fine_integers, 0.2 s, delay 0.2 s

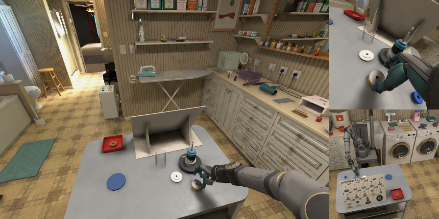R 398 -102 909, 1 34 -94, 100 -1 0, 40, tips 13 3 104, 12 75 105, 5 36 62. Base. Camera 27 138 1537, 84 -19 -51, -22 -98 0
39766,-10203,90914,-20433,-20237,-3620,3981,1275,350,10420,1234,7548,10550,520,3634,6222,0,0,0

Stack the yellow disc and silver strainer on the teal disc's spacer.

39726,-10134,90125,-20464,-20217,-3605,3938,1267,333,10417,1237,7539,10472,521,3635,6233,8,-24,2
